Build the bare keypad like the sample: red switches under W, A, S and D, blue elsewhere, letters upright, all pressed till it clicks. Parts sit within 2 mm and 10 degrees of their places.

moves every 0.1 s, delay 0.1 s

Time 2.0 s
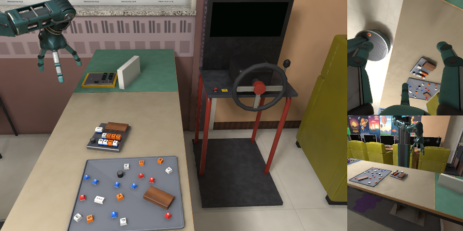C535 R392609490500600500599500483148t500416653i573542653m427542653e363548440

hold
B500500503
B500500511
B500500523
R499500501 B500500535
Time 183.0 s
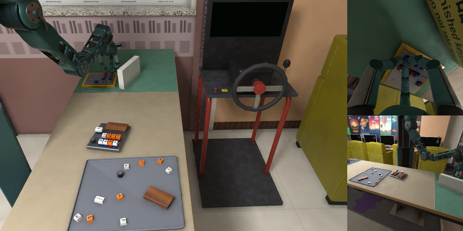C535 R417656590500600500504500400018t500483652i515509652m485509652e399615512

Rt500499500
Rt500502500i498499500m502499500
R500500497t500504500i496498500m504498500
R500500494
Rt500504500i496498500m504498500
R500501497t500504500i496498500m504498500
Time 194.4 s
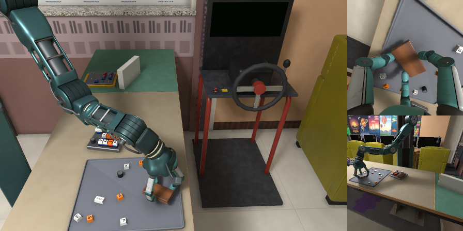C535 R493657384500600499400500495056t500465651i536521652m472516651e426602426

R473480544500496500500
R466488554500494500500
R463494557501493501500
R463499560501492501500
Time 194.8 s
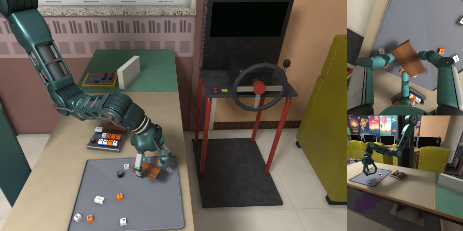C535 R482650402501600499401501489056t500465651i536521652m472516651e417611437

R463500560501491501500
R463501560501489501500
R464501560501488501500
R464501561501486501500
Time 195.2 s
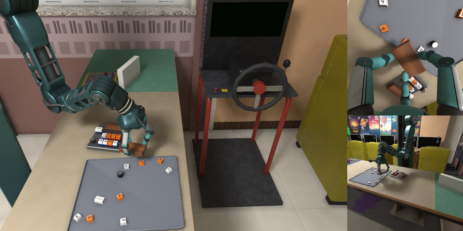C535 R468649427501600499403500476056t500465651i536521652m472516651e401619452

R464501561501484501500
R464501561501481501500
R465501561501479501500
R465501561501476501500
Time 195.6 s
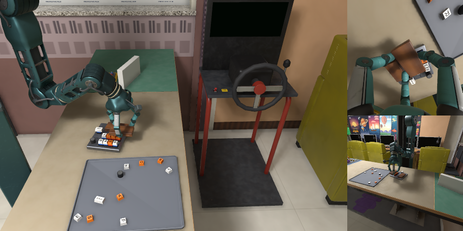C535 R454649451500600499411499454056t500465651i536521652m472516651e384621462

R466501561501473500500
R466501561501470500500
R466501562501467501500
R466501562501466501500
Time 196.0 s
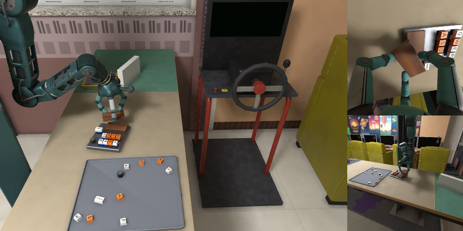C535 R440649476500600498435499424056t500465651i536521652m472516651e370620462

R466501562501465501500
R467501562502466501500
R467501563502467501500
R467501564502469501500
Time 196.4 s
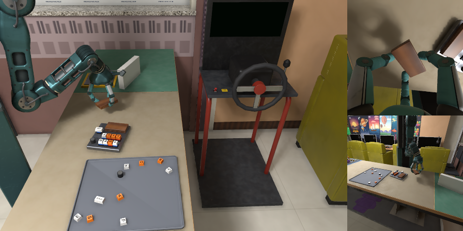C535 R427650501500600498477499403056t500465651i536521652m472516651e370620454

R467501564501472501500
R468501564501475501500
R468500564501478501500
R468500564501481501500
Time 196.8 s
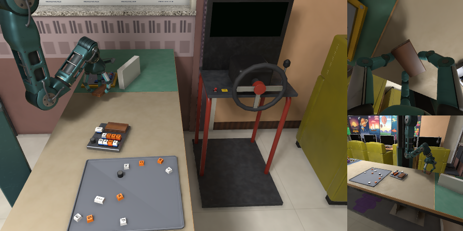C535 R414650526501600498515498401056t500465651i536521652m472516651e383621458

R468500564501483501500
R469500565501485501500
R469500565502487501500
R470502564502489501500
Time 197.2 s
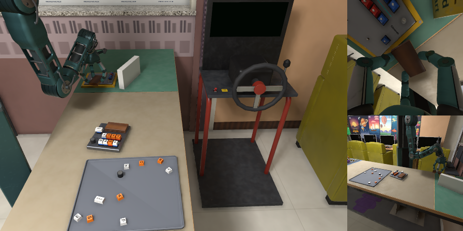C535 R403650549501600498535498406056t500465651i536521652m472516651e390620477

R471504561501491501500
R477505551501493501500
R482507539501495501500
R488510527
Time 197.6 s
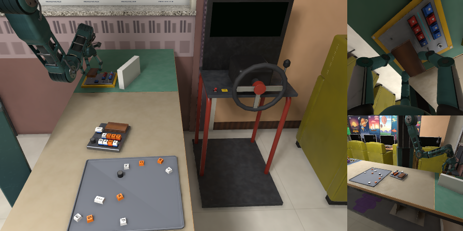C535 R392652574500600499548499412056t500465651i536521652m472516651e391614496

R491511519501498500500
R495510510
R498509504
R500506501
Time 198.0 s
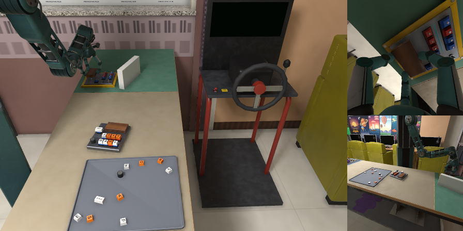C535 R389656581500600499550499413056t500465651i536521652m472516651e390611502

R500504500
hold
R500501500
hold
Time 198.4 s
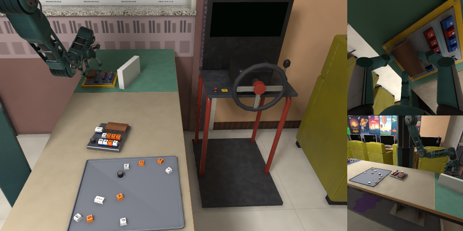C535 R389658581500600499550499413056t500465651i536521652m472516651e390611502

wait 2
R499500499501499500500
R498501498
R499502498
R500502499
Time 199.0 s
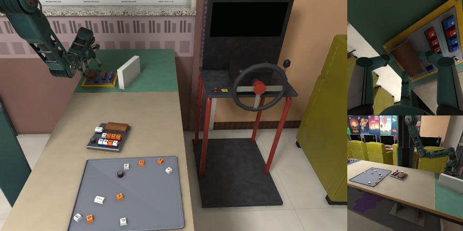C535 R388658581500600500551500414056t500465651i536521652m472516651e390612501

R500503500
R500504500
R500504500
R500503500500499500500
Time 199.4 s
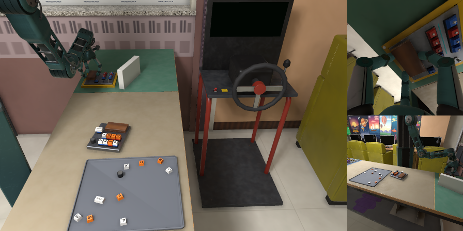C535 R388659581500600500551500414056t500465651i536521652m472516651e390612501

R500502500
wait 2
Rt500502500i492495498m503498499
Rt500497500i496498499m498501500
Rt500492501i501501500m492505501
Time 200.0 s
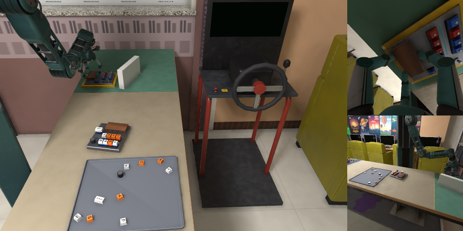C535 R388660581500600500551500414057t500465652i536521652m471517651e390612501

Rt500490501i503502500m490506501
Rt500491501i503502500m490506501
Rt500496500i503502500m495503500
Rt500499500i501501500
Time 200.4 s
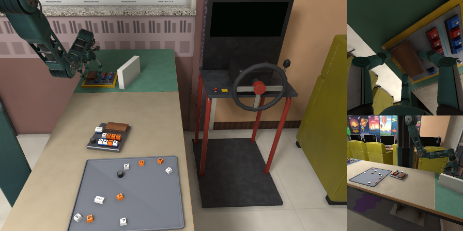C535 R388660581500600500551500414073t500454653i539522652m461522653e390612501

hold
R500497500
R500492500
R500488500
R500488500
